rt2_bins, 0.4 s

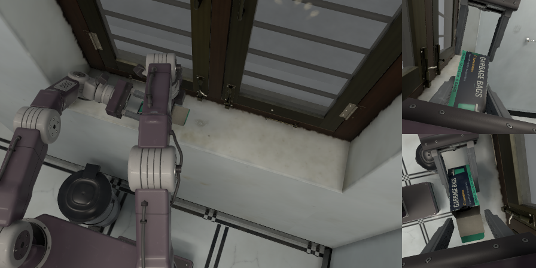R 552 -30 155, 11 3 -99, 99 1 11, 68. L 557 31 97, 2 -98 -17, -99 0 -11, 56. Camera 113 -265 1073, 39 13 -91, 31 -95 0

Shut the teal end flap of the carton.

0 127 122 133 151 128 132 97 128 128 128 128 128 128 139
